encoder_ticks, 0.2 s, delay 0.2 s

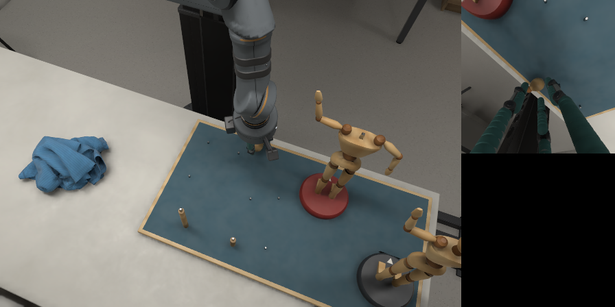R joints 14 -75 68 102 33 25 109, 306 274 69, -26 0 -97, 97 -4 -26, 44. Torso joints 868. Base. Camera 800 379 891, -46 -17 -87, -36 93 1
2205,1194,2826,3206,2419,2330,3294,44,868,0,0,2048

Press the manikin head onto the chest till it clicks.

2209,1188,2833,3201,2428,2327,3289,44,868,0,0,2048
